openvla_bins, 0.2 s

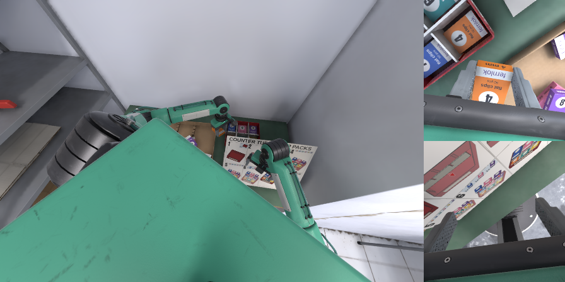R 221 141 671, 0 52 85, 77 55 -34, 110. L 58 -55 867, 7 59 80, -81 51 -30, 48. Base. Camera 1657, 0 -52 -85

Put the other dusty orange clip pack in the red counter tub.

128 128 128 128 128 128 255 147 132 125 127 160 178 88 128 128 128
